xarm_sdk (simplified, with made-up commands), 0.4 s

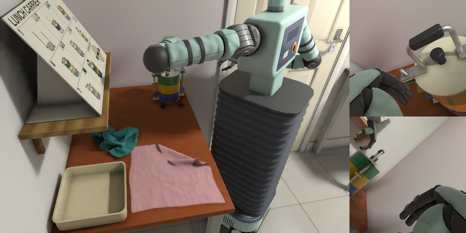R 302 -173 120, 59 41 -70, 58 39 72, 22, tips 13 22 105, 18 56 106, 4 56 105. L 409 230 188, -8 -7 -99, -100 6 7, 37, tips 13 -15 104, 18 -64 105, 3 -64 105. Base. Camera -336 1055 753, 51 -63 -59, -77 -63 1
right.set_servo_cartesian([302.2, -173.1, 119.6, 134.1, -0.4, 124.5])
right.set_gripper_position(228)
right.move_thumb(12.6, 21.9, 104.6)
right.move_index(17.6, 56.2, 105.5)
right.move_middle(3.6, 56.2, 105.3)
left.set_servo_cartesian([408.6, 229.9, 188.4, 175.8, -4.1, -93.3])
left.set_gripper_position(388)
left.move_thumb(12.8, -14.5, 104.2)
left.move_index(18.2, -64.1, 105.2)
left.move_middle(3.1, -63.8, 105.0)
base.move(0.0, 0.0, 0.0)

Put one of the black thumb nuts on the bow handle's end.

right.set_servo_cartesian([302.0, -173.1, 119.9, 134.1, -0.4, 124.5])
right.set_gripper_position(226)
right.move_thumb(12.5, 22.1, 104.6)
right.move_index(16.8, 56.2, 104.9)
right.move_middle(3.6, 55.9, 104.8)
left.set_servo_cartesian([406.9, 233.4, 93.6, 178.9, -0.8, -82.3])
left.set_gripper_position(391)
left.move_thumb(13.0, -14.9, 104.3)
